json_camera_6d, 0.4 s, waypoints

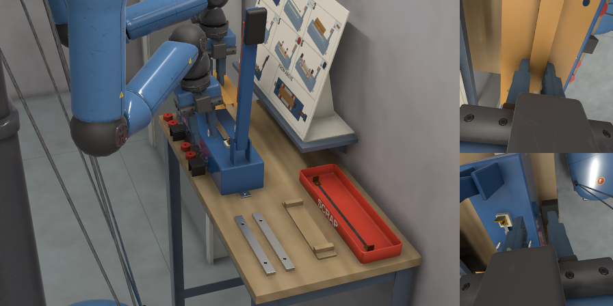R -56 -43 1675, 12 81 57, -94 29 -21, 30. L -38 -176 1858, 0 84 54, -95 17 -28, 20. Base. Camera 974, 0 -85 -53
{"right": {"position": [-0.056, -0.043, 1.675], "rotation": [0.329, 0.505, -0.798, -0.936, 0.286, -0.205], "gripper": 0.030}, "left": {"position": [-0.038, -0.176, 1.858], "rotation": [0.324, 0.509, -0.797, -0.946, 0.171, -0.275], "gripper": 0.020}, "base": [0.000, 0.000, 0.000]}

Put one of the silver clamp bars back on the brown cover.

{"right": {"position": [-0.028, 0.011, 1.603], "rotation": [0.329, 0.502, -0.800, -0.936, 0.285, -0.206], "gripper": 0.030}, "left": {"position": [-0.044, -0.125, 1.819], "rotation": [0.324, 0.504, -0.801, -0.946, 0.171, -0.276], "gripper": 0.009}, "base": [0.000, 0.000, 0.000]}
